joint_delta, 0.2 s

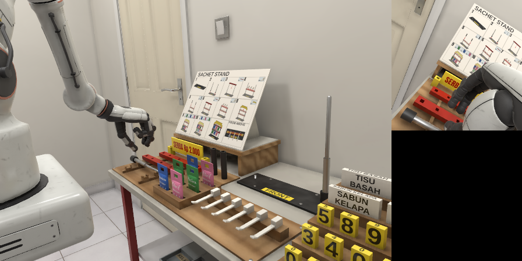R joints -56 34 118 84 -45 -13, 514 437 105, 27 13 -95, 96 0 28, 25, tips 22 44 176, 33 90 178, 9 90 178, -14 57 94, -31 55 84. Torso joints 565. Base. Camera 89 -515 376, 57 79 -22, 80 -60 -7

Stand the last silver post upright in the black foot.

R501549478464493551501t499499500i500500500m500500500r500500500l500500500 B500500500
